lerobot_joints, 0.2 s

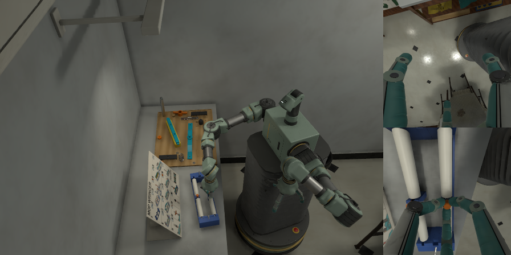R joints 85 0 -91 74 -131 112 78, 514 56 69, -1 -6 -100, -76 65 -3, 10, tips 0 -13 145, 12 6 145, -12 6 144. L joints 153 76 -110 130 -108 145 -88, 254 361 329, 0 0 -100, 0 -100 0, 142, tips 0 82 147, 71 -41 147, -71 -41 147. Torso joints 304. Base. Camera 844 1006 1624, -18 -68 -71, -95 31 -6
{"right_j1.pos": 85.3, "right_j2.pos": 0.4, "right_j3.pos": -90.5, "right_j4.pos": 73.6, "right_j5.pos": -131.1, "right_j6.pos": 111.5, "right_j7.pos": 77.5, "right_grip.pos": 7, "right_thumb_x.pos": 0.0, "right_thumb_y.pos": -13.2, "right_thumb_z.pos": 144.7, "right_index_x.pos": 12.0, "right_index_y.pos": 5.6, "right_index_z.pos": 144.9, "right_middle_x.pos": -12.0, "right_middle_y.pos": 5.7, "right_middle_z.pos": 144.3, "left_j1.pos": 153.3, "left_j2.pos": 75.7, "left_j3.pos": -109.9, "left_j4.pos": 130.3, "left_j5.pos": -107.9, "left_j6.pos": 144.7, "left_j7.pos": -88.0, "left_grip.pos": 100, "left_thumb_x.pos": 0.0, "left_thumb_y.pos": 82.0, "left_thumb_z.pos": 146.6, "left_index_x.pos": 71.1, "left_index_y.pos": -41.0, "left_index_z.pos": 146.5, "left_middle_x.pos": -71.1, "left_middle_y.pos": -41.0, "left_middle_z.pos": 146.5, "t1.pos": 303.9, "forward.pos": 0.0, "left.pos": 0.0, "turn_left.pos": 0.0}

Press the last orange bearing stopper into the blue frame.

{"right_j1.pos": 85.8, "right_j2.pos": 0.7, "right_j3.pos": -90.4, "right_j4.pos": 74.1, "right_j5.pos": -131.0, "right_j6.pos": 111.9, "right_j7.pos": 77.7, "right_grip.pos": 0, "right_thumb_x.pos": -1.0, "right_thumb_y.pos": -2.5, "right_thumb_z.pos": 139.7, "right_index_x.pos": 3.8, "right_index_y.pos": 1.4, "right_index_z.pos": 141.1, "right_middle_x.pos": -0.4, "right_middle_y.pos": -3.8, "right_middle_z.pos": 136.8, "left_j1.pos": 153.5, "left_j2.pos": 75.7, "left_j3.pos": -109.8, "left_j4.pos": 130.5, "left_j5.pos": -107.8, "left_j6.pos": 144.8, "left_j7.pos": -87.9, "left_grip.pos": 100, "left_thumb_x.pos": 0.0, "left_thumb_y.pos": 82.0, "left_thumb_z.pos": 146.6, "left_index_x.pos": 71.1, "left_index_y.pos": -41.1, "left_index_z.pos": 146.5, "left_middle_x.pos": -71.1, "left_middle_y.pos": -41.0, "left_middle_z.pos": 146.5, "t1.pos": 303.9, "forward.pos": 0.0, "left.pos": 0.0, "turn_left.pos": 0.0}
